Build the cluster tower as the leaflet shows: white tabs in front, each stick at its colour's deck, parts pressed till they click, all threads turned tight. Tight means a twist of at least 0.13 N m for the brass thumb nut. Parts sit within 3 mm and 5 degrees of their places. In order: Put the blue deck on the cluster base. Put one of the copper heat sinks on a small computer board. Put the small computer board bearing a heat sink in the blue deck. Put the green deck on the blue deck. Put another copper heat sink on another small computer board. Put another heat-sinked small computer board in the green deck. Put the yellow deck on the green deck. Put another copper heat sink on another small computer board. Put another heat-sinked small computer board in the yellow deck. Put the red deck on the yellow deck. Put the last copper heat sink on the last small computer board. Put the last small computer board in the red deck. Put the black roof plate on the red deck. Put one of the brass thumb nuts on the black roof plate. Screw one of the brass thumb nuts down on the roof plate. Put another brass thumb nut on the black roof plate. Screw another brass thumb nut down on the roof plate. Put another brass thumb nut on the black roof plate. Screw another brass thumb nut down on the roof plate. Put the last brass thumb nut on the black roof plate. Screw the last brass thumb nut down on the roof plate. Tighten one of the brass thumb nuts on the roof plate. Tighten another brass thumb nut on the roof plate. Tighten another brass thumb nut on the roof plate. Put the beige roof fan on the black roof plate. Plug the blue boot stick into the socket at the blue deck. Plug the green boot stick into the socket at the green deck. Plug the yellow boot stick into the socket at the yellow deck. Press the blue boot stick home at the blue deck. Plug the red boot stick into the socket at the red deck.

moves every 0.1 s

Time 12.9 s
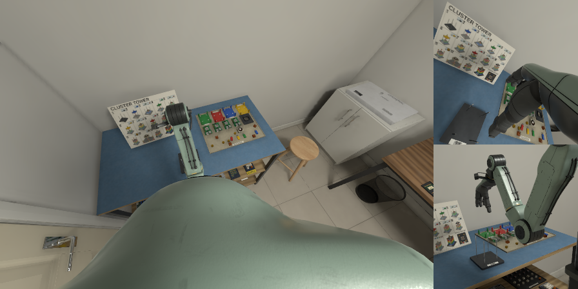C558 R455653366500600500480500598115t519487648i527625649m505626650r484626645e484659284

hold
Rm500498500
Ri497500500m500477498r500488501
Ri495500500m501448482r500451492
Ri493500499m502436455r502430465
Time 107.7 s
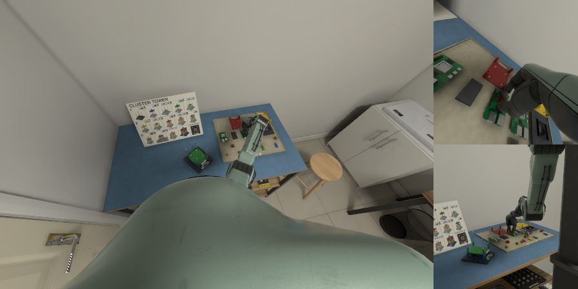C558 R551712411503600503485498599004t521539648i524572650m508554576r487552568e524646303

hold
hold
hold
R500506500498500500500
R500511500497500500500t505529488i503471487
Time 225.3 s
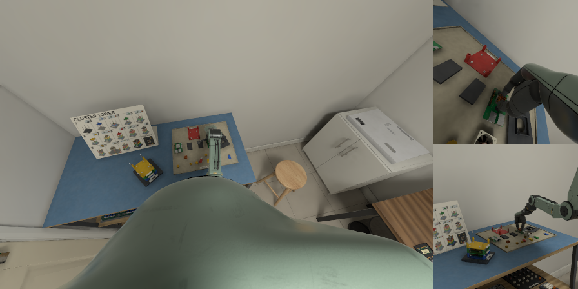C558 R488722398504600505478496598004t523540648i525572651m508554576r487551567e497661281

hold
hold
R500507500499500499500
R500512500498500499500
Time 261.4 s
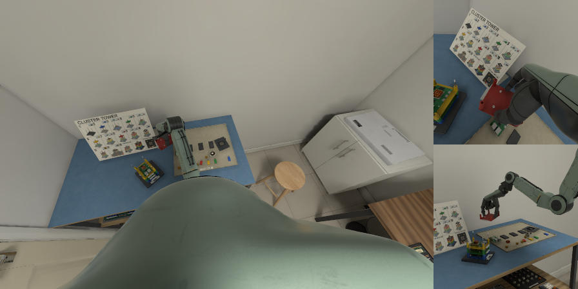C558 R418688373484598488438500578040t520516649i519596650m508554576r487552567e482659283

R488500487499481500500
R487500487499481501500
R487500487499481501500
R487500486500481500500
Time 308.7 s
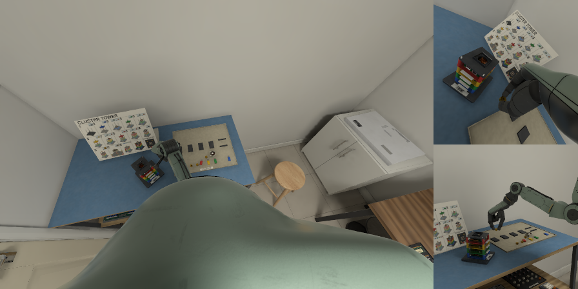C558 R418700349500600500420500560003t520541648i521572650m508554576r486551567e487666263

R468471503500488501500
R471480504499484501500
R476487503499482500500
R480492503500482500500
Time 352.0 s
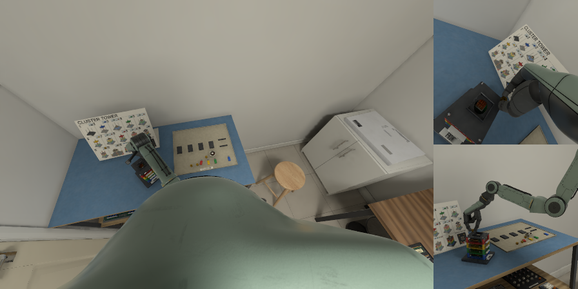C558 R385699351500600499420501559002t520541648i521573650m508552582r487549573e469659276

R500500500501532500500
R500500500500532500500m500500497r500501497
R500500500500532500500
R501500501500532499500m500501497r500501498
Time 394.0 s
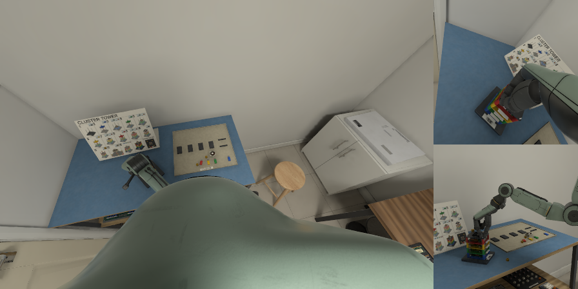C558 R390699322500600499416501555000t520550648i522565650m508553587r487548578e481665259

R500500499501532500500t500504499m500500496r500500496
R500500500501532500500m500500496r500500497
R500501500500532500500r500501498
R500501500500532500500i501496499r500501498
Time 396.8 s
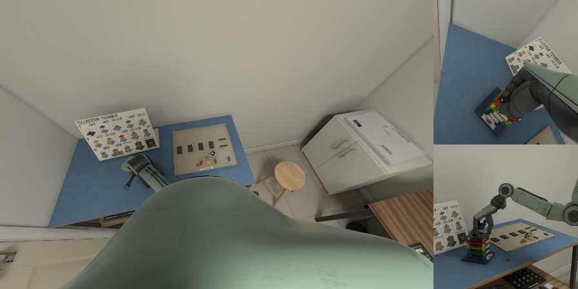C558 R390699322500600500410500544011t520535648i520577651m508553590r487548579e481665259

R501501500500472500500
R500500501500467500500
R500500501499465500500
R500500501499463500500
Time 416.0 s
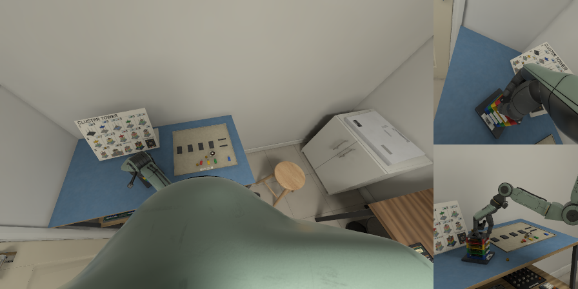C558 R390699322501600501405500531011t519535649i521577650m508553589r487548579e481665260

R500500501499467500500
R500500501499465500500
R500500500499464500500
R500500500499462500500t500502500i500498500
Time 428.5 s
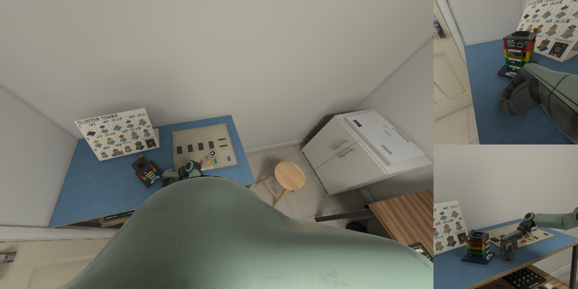C558 R420734312468579448415500553001t521543649i521572650m508553583r486548574e495667252

R500500500m500500496r500501497
R500497500504500498500
R499494499508500495500m500500496r500501497
R498495497512500492500t499508498i501493498r500501497
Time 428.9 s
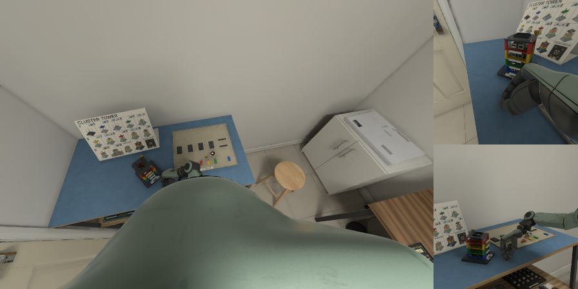C558 R420733313469582451415500553000t521546647i522568649m508553579r486549571e496668249

R498497496514500491500m500501498r500501498
R498497496515500491500t498501500r500501499
R498498497515500491500t499500500i500499500m500500502r500501501
R498498497515500491500t499495502i499504502m499499513r500498512
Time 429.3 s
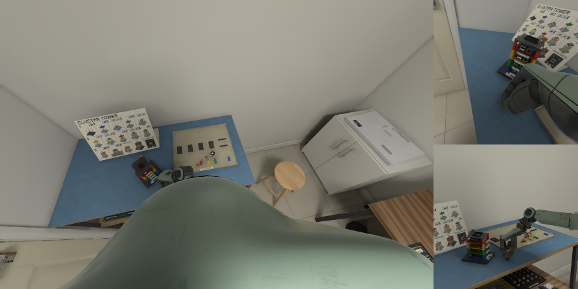C558 R420732312481593469415500553000t520549647i522566649m508554577r486551568e499668241

R498498496515500491500t499499502i499501502
R498499496515500491500t499501501i500498501
R498500496515500490500t500504500i501494500r500500502
R498499497515500491500i501496499
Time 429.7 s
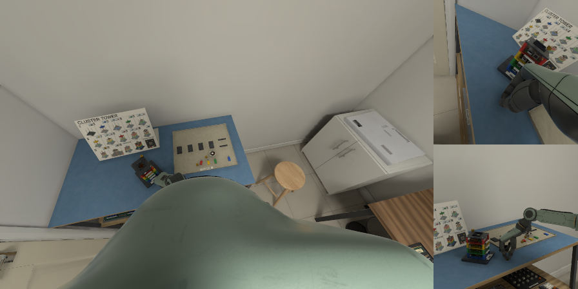C558 R420732312498600495415501553000t519548649i522566651m507552589r486548580e504667237

R498500497515500491500t501507498i501492497m501500498r500500498
R498501497515500491500t501510497i501490497m501500496r500500496
R498501496515499491500t501511496i502489496
R498501496515499490500t501509497i502491497m500500496r500500496
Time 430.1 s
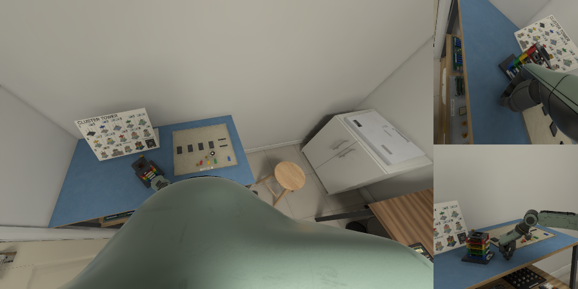C558 R420732311511598518415500553000t519550649i522563650m508552586r486549576e509667236

R497501497515500490500t501510497i502491497m500500496r500500497
R497501497515500491500m500500496r500500497
R498501497515500491500t501510497i501489496m500500496r500501497
R499501498509500494500t501511496i501488495m500500496r500501497
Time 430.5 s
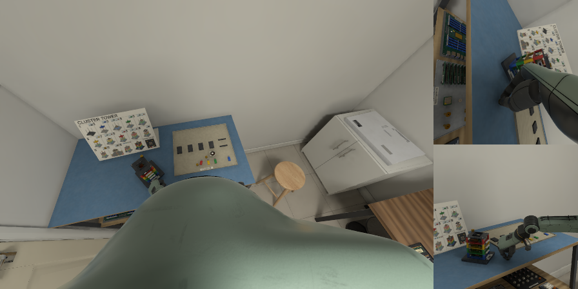C558 R419732311525589539415500553000t519550649i523564651m508553581r486549572e510667239

Rm500500496r500501497
Rt502512496i502488496m500501497r500501497
R500498500499500501500t502511496i502489496m500501498r500501497
R500493501496500503500t501503499i501497499m500501498r500501498
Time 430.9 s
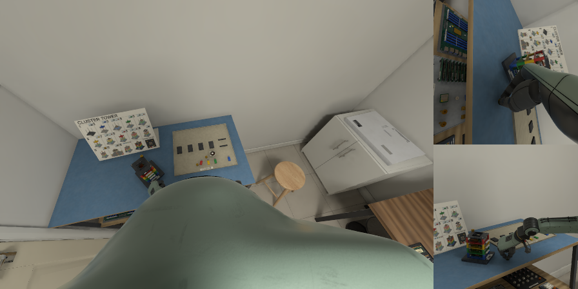C558 R419732311527587541415501553000t519550648i522564650m508553577r486550569e509667239

R501491501491500505500t501502499m500500501r500501501
R502494502488500508500m500499503r500500503
R502497503486500509500m500499504r500499504
R502498503486500509500m500500504
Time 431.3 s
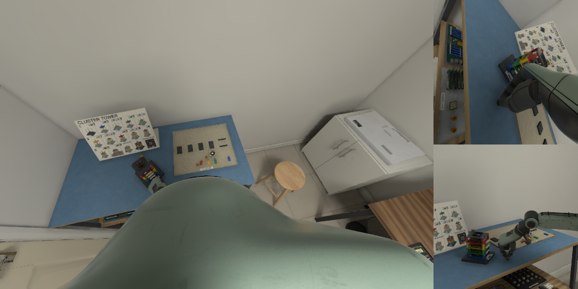C558 R419729311518594528415500553000t519549648i523564650m508553578r486551570e510667237

R501499503486500510500i500497499r500499502
R501499503485500510500m500500502
R501499504485500510500
R501499503486500510500i501497499
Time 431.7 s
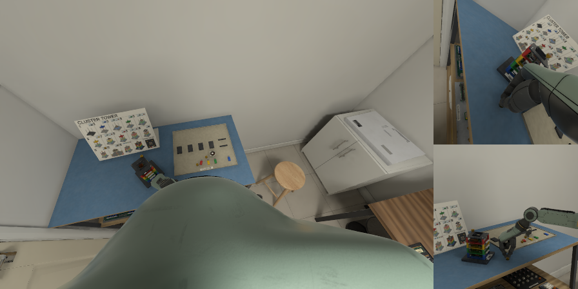C558 R419729311502600503415500553000t519549648i522564650m508553582r486550573e506667236

R502500503486500509500
R502500503485500509500
R501500503485501509500
R502501502485501509500
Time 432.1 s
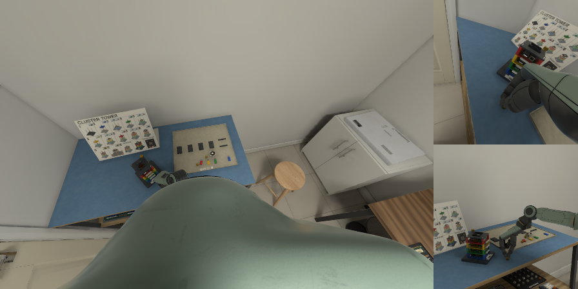C558 R419729311489598484415499553000t519549648i523565650m508553582r486550573e502667238

R502501503486500510500
R501501503487500509500t500502498
R501500502488500507500i500498499
R501500501493500504500t500502499
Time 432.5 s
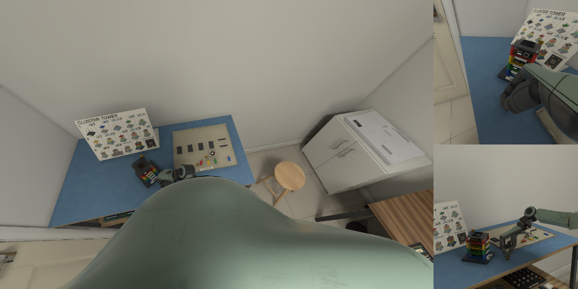C558 R419729311475589463416499554000t519549648i523564650m508553582r486550573e498668243

hold
hold
Ri500499500
Rt500493502i499510503m500500501r500500501
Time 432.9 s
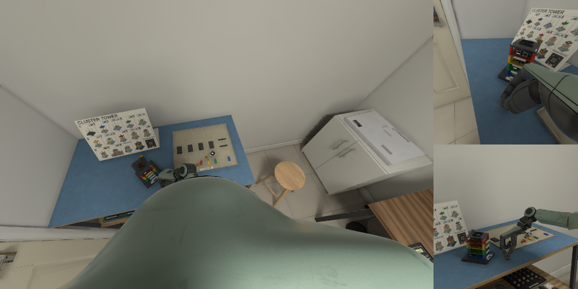C558 R419729311474588461416498554000t519549648i523565650m508553582r486550573e498668244

Rt500476504i498527504m500500503r500500502
Rt500454503i498544501m500500505r500499504
Rt501449498i499544496m500500506r500499505
Rt501464496r500499505
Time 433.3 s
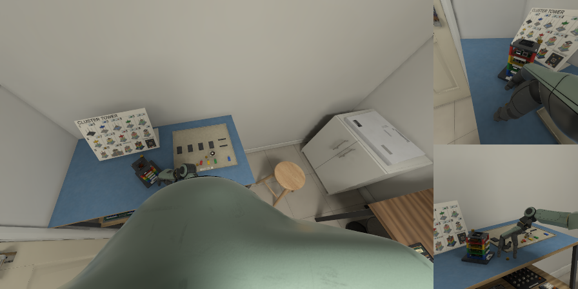C558 R419729311474588461416499554055t519506652i520608653m508553587r486549577e498668244

Rt500480496i499518496
Ri500508498
Ri500504499
hold
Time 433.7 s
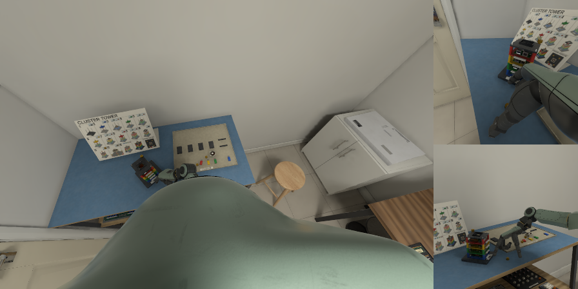C558 R419729311474588461416499554083t519487647i520625648m508553589r486548580e498668244

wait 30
Rt500506501i499495501
Rt500509502i499490502
Rt500511501i499487501
Rt500511500i500488500
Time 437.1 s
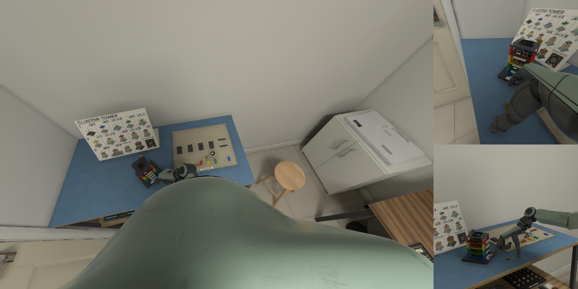C558 R419729311474588461416499554070t519495649i519615650m508553589r486548580e498668244

Rt500511500i500489500
Rt500510500i500490499
Rt500509499i500490493
Rt500510493i501490487
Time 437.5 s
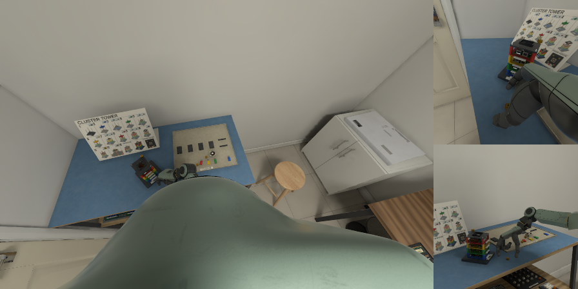C558 R419729311474588461416499554048t520509649i519599647m508553589r486548580e498668244

Rt501511485i502491484
Rt502510482i502491488
Rt502507487i502491494
Rt501508494i501491498
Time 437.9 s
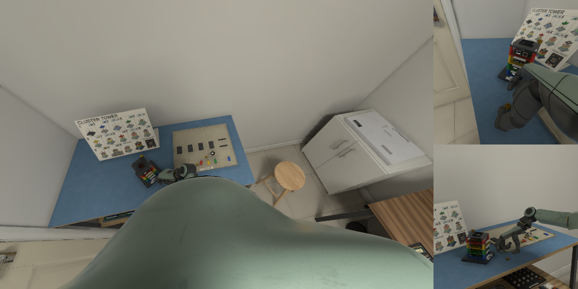C558 R419729311474588461416499554028t522522630i522587631m508553589r486548580e498668244

Rt501509498i501495500
Rt500502501i500499500
Rt500498499i500498499m500500499r500500499
Rt500499500i500498500m499500500r500501500
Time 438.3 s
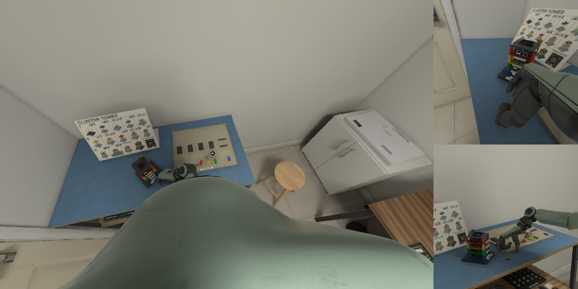C558 R419729311474588461416499554021t522527629i523582630m508553589r486548580e498668244

Rt500504499r500500501
Rm500500501r500500501
Rt500501500
Rt500501500i500497499m500500499r500500498
Ri500500499m500500501r500500499
Ri500499500m500499500
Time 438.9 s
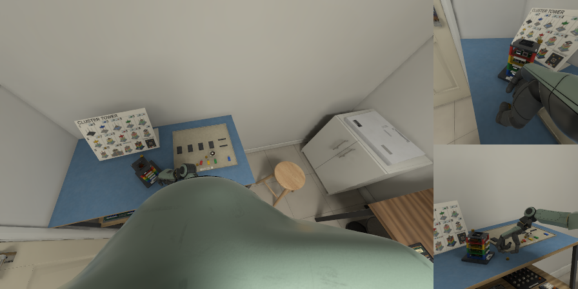C558 R419729311474588461416499554015t522532629i523579630m508552590r487548579e498668244

Rt500502500i500501500m500500501r500500501
hold
Rt500501500i500501500
hold
R501507502
R503516505
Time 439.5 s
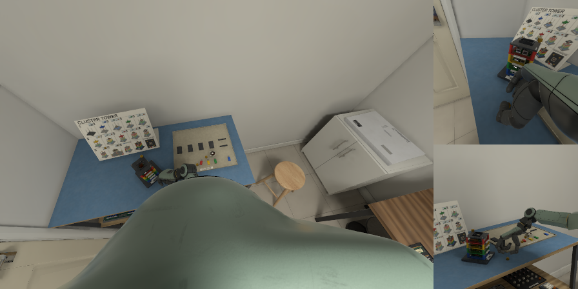C558 R419731312474588461416498554015t522533629i523580630m508552590r486548580e498668244

R503518505
R502515504
R501512502
R500510501
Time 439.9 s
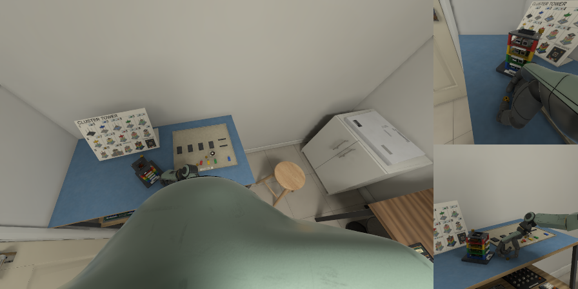C558 R420737313474588461416499554015t522533629i523580630m508552590r486548580e497668247

R500507500
hold
hold
hold
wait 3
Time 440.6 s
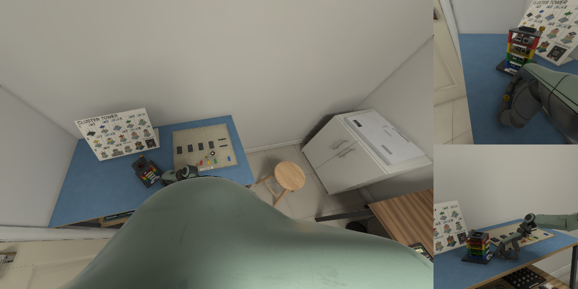C558 R420739313474588461416499554015t522533629i523580630m508552590r486548580e496668247

R500502501
R500504501t500502500i500499500
Rt500505500i501496500
Ri500496500
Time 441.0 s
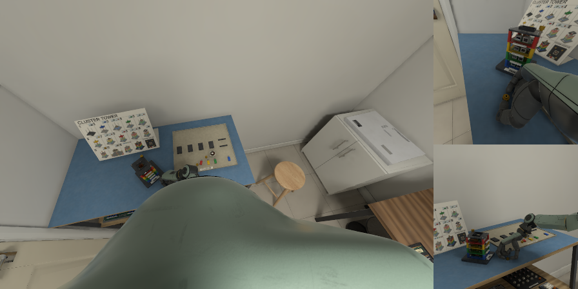C558 R420739314474588461416499554012t523535628i524578630m508552590r486548580e496668248

Ri500496500
Ri500496500
Ri501496500
Rt499502500i501496500
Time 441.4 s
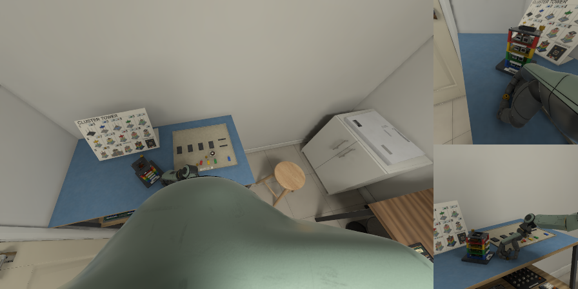C558 R420739314474588461416499554007t524537628i524573630m508552590r486548580e496668248

Rt499503500i501496500
Rt499504500i500498500
Rt499500499m500500499
Rt499503498i500497498m500500497r500500497
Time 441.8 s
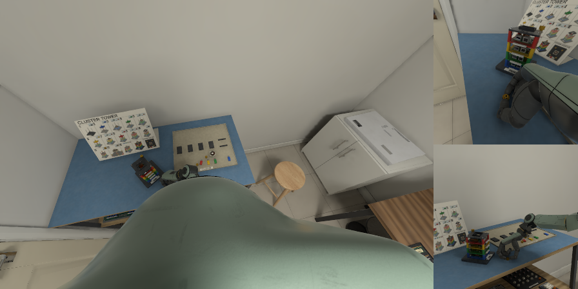C558 R420739314474588461416499554006t523537628i524571631m508552589r486548580e496668248

Rt500505498i501495497m500499496r500500496
Rm500500496
Rt500506499i501495498m500500496r500500497
Rm500500496r500500497
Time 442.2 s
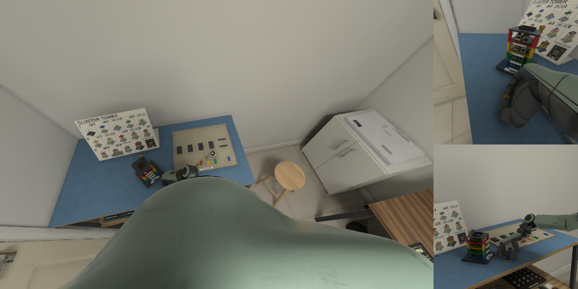C558 R420739314474588461416499554004t524538628i525571630m508552584r487548575e496668248

Ri500494498m500500496r500500497
Ri501494498m500500496r500501497
Rt499506498m500500496r500501497
R500500500
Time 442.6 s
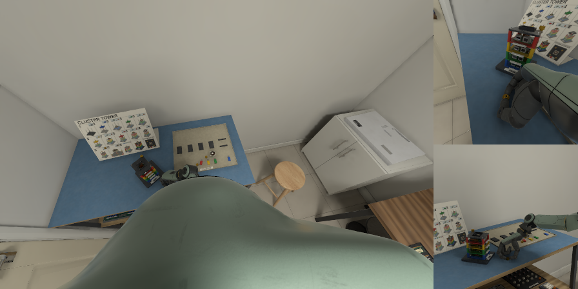C558 R420739314474588461416499554004t523538628i525570630m508552579r486549571e496668248

R500498500m500501497r500501497
R500496500r500501497
R500495500t501503499i500497498m500501498r500501498
R500496500t501502500m500500501r500501500
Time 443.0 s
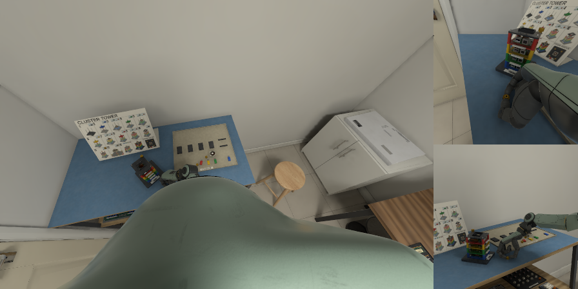C558 R420738314474588461416499554004t522539628i525570631m508553576r486551568e496668247

Rm500500502r500500501
Rr500500502
Rm500500502
R500500500
hold
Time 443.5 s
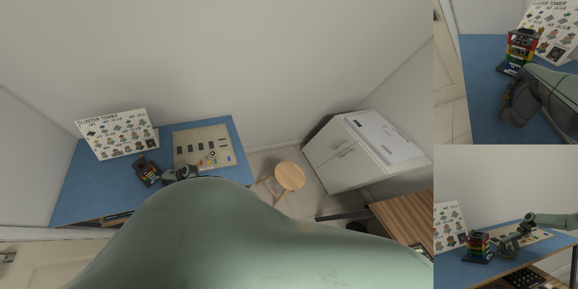C558 R420737314474588461416499554005t522538629i524571630m508553579r486551570e496668247

hold
R500500499506500496500
R500499499513500492500
R499498499516499490500t501504499
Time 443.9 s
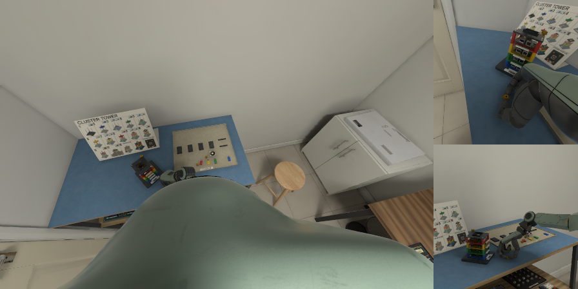C558 R421737314481594472416499553005t522538629i524571630m508553579r486551570e498668244

R499498499516500490500i500497499
R499498499516500491500
R500499499516500490500
R500500499516500490500
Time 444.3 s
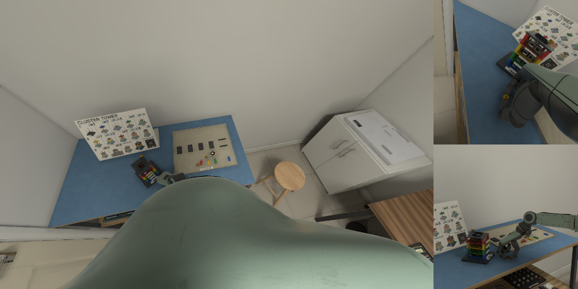C558 R421737315496600496415499553005t523538629i524571631m508553579r486551570e502667238

R499499499516500490500
R500499499516500490500
R499499499516500491500t501504498
R499500499516500490500t501503499m500500499
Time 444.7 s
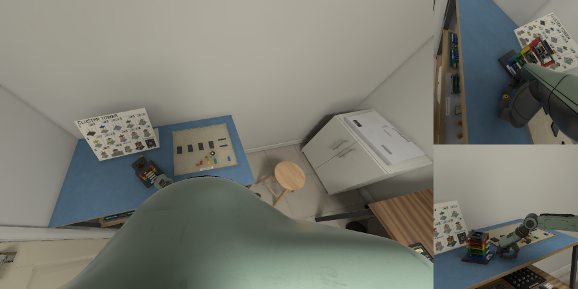C558 R421737316511597520415498553005t523538629i524571631m508553579r486551570e507667236

R500500499516499490500t501503498
R500500498516499490500t501504498i501496498r500500499
R499500498516500490500m500500499
R499500499517500490500
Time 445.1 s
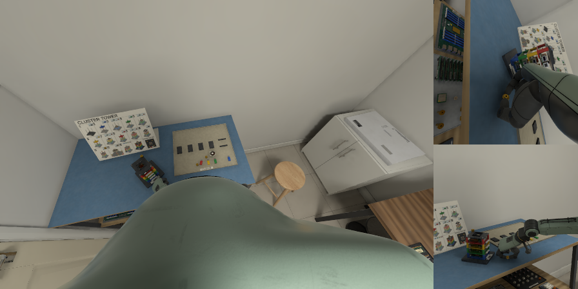C558 R422736316525587543415499552005t523539628i524571631m508553578r486551569e509667238

R499500500516500490500t500505498i501495498m500501498r500501499
R499500500516500490500r500501498
R500500499516500490500t500506498i501494497
R500500499516500490500
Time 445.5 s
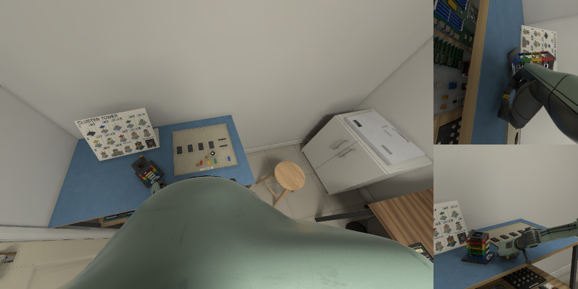C558 R422736316537569563415498552005t523539628i524571631m508554576r486552567e507667241

R499500499516500490500t501507498i501493497
R499501499515500490500
R499501499514500491500
R500500500508500494500
